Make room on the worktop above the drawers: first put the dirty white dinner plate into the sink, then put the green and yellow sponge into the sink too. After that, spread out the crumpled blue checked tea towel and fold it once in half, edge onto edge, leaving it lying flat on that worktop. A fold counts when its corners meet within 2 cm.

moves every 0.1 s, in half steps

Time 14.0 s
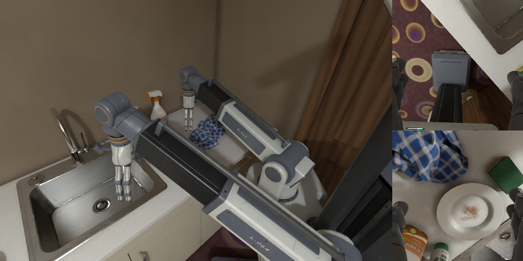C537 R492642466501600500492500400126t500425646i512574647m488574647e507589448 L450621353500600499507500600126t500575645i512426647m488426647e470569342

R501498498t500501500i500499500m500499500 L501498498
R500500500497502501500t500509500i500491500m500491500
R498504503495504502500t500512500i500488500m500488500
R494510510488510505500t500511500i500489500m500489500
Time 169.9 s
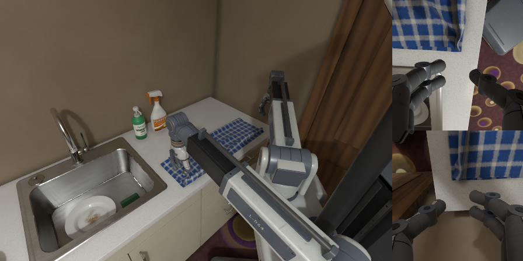C537 R607661505500600500434500576029t500476645i512523647m488523646e601604481 L483661397500600500566499424030t500524645i512477647m488477647e498604378

done
